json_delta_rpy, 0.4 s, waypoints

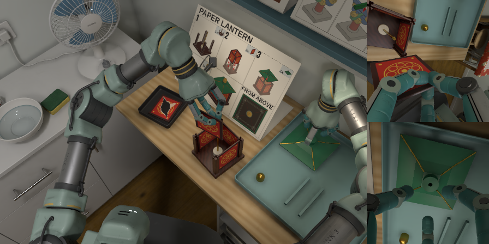R 602 -340 90, 1 4 -100, -77 -64 -3, 49, tips 0 -31 147, 26 15 147, -31 18 147. L 473 -55 275, -22 -49 -85, 25 -87 43, 0, tips 0 7 146, 6 -2 145, -9 -6 146. Base. Camera -32 -168 1033, 52 21 -83, 26 -96 -8

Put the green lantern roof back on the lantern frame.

{"right": {"position": {"x": 4.6, "y": -5.9, "z": -5.7}, "rotation": {"roll": -2.1, "pitch": 0.5, "yaw": 1.3}, "grip": 0.33, "thumb": {"thumb_x": 0.0, "thumb_y": 0.3, "thumb_z": -0.1}, "index": {"index_x": 1.1, "index_y": 0.0, "index_z": 0.0}, "middle": {"middle_x": 4.3, "middle_y": -2.2, "middle_z": -0.2}}, "left": {"position": {"x": -11.6, "y": 10.8, "z": -42.7}, "rotation": {"roll": -1.9, "pitch": -3.3, "yaw": -18.8}, "grip": 0.04, "thumb": {"thumb_x": 0.0, "thumb_y": -14.4, "thumb_z": -8.5}, "index": {"index_x": -16.3, "index_y": 8.0, "index_z": -11.3}, "middle": {"middle_x": 19.3, "middle_y": 12.7, "middle_z": -13.6}}, "base": {"forward": -0.1, "left": 0.0, "turn_left": 0.0}}
